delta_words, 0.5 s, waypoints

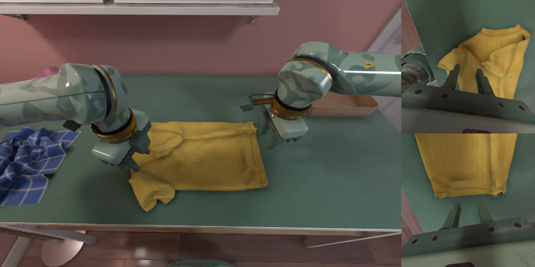R 177 358 265, 0 100 10, -18 -9 98, 37. L -148 357 204, 1 100 7, 34 -7 94, 38. Base. Head 0 52. Camera 456, 0 78 62, 100 0 0

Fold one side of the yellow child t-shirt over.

R right 1 tipaway 0 L right 1 away 1 open 1 B452498499
